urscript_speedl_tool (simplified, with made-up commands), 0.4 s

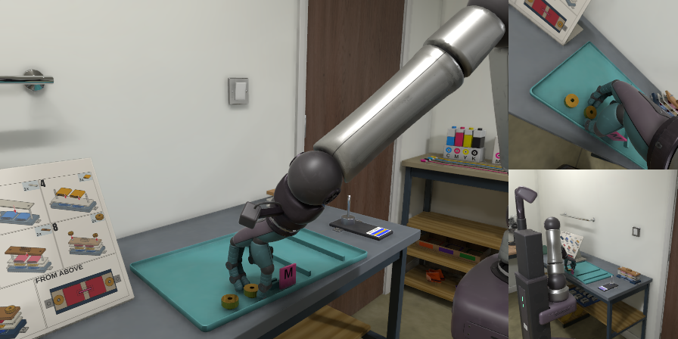R -5 336 616, 0 100 0, -70 0 71, 31, tips 15 24 124, 24 69 125, 6 69 125, -10 40 66, -21 39 60. Base. Camera 355, 0 21 98, 100 0 0

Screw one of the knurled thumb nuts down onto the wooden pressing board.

speedl(in_tool([0.000, 0.000, 0.000, 0.00, 0.00, 0.00]), a=5)
rq_move(240)
set_thumb([0.005, 0.057, -0.020])
set_index([-0.004, -0.027, -0.008])
set_middle([-0.003, -0.027, -0.012])
set_ring([0.000, 0.000, -0.007])
set_little([0.001, 0.001, -0.005])
set_base([0.000, 0.000, 0.000])
